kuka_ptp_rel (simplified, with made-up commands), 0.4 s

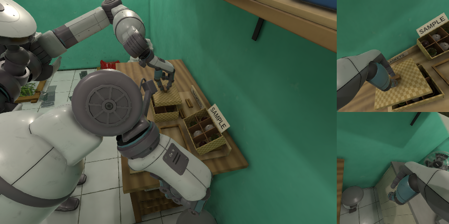R joints 144 70 -79 96 -111 95 -129, 756 -524 274, 0 0 -100, 86 -50 0, 4, tips 21 40 153, 24 76 154, 9 54 93. L joints 150 37 -102 114 68 -87 93, 754 76 139, 6 2 -100, -96 -28 -6, 1, tips 21 -43 153, 24 -72 155, 9 -56 79. Torso joints 279. Base. Camera 707 -678 649, 7 74 -67, 100 -5 6

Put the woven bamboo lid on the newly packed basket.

R: PTP_REL {A1 0.09, A2 -0.10, A3 0.02, A4 0.05, A5 -0.03, A6 0.15, A7 0.08}
L: PTP_REL {A1 0.00, A2 -3.61, A3 -1.08, A4 1.36, A5 -2.05, A6 -1.64, A7 4.78}
L: GRIP(0.4)
